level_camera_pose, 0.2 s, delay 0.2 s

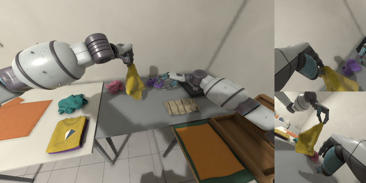R 189 442 568, -64 75 15, -73 -66 17, 36, tips 22 30 153, 30 86 155, 6 87 155. L -47 247 549, 16 87 47, -30 50 -81, 0, tips 21 -47 153, 29 -66 155, 6 -61 154. Base. Head -10 42. Camera 1415, 0 67 74, 100 0 0
R547610392436575515427434517036t500500500i500500500m500500500 L488562387516587547470550419000t500500500i500500500m500500500 B500500500 E500500

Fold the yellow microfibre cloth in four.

R547610391434574514427433515036i500499500 L488560386517586548469551419000t504466485i500524489m501510494
